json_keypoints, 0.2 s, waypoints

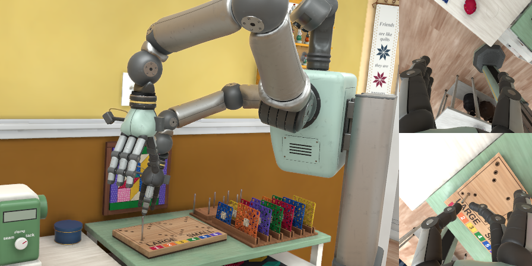R 584 -22 132, 6 25 -97, 46 -87 -19, 13, tips 0 -16 145, 23 92 138, 0 14 147, -23 90 138. L 341 444 383, 0 0 -100, 0 -100 0, 126, tips 0 76 145, 23 -74 147, 0 -74 147, -23 -74 147. Base. Camera -209 1371 635, 40 -91 -14, -91 -41 8
{"right": {"points": [576.4, -51.2, 248.5, 576.7, -7.5, 135.6, 591.7, -36.1, 129.3], "thumb": [0.0, -16.3, 144.6], "index": [23.0, 91.7, 137.8], "middle": [0.0, 14.3, 146.8], "ring": [-23.0, 90.4, 138.4]}, "left": {"points": [340.8, 444.4, 502.8, 340.7, 371.1, 382.9, 340.7, 517.2, 382.6], "thumb": [0.0, 75.7, 144.9], "index": [23.0, -74.1, 146.5], "middle": [0.0, -74.1, 146.5], "ring": [-23.0, -74.1, 146.5]}, "base": [0.0, 0.0, 0.000]}

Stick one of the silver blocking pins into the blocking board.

{"right": {"points": [580.6, -61.4, 250.3, 577.2, -11.1, 140.1, 592.9, -39.7, 131.7], "thumb": [0.0, -16.9, 144.6], "index": [23.0, 101.0, 130.8], "middle": [0.0, 14.5, 146.8], "ring": [-23.0, 101.4, 130.5]}, "left": {"points": [340.7, 444.8, 502.5, 340.6, 371.7, 382.6, 340.7, 517.8, 382.5]}}
